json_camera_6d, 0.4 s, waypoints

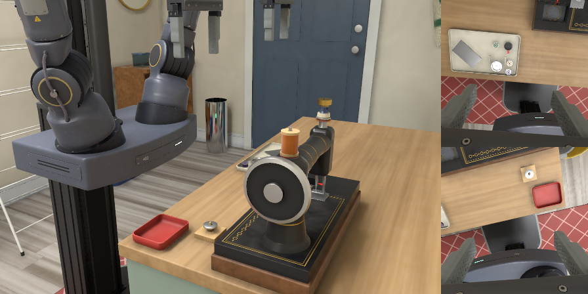R -46 -193 779, 1 95 32, -62 26 -74, 93. L 142 -282 985, 1 95 32, -49 29 -82, 89. Base. Camera 434, -1 -95 -32
{"right": {"position": [-0.046, -0.193, 0.779], "rotation": [0.787, 0.189, -0.587, -0.617, 0.256, -0.745], "gripper": 0.093}, "left": {"position": [0.142, -0.282, 0.985], "rotation": [0.869, 0.151, -0.470, -0.494, 0.286, -0.821], "gripper": 0.089}, "base": [0.000, 0.000, 0.000]}

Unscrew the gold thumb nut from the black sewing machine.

{"right": {"position": [0.045, -0.179, 0.777], "rotation": [0.210, 0.309, -0.928, -0.978, 0.075, -0.196], "gripper": 0.044}, "left": {"position": [0.222, -0.235, 0.984], "rotation": [0.869, 0.144, -0.473, -0.494, 0.286, -0.821], "gripper": 0.042}, "base": [0.000, 0.000, 0.000]}
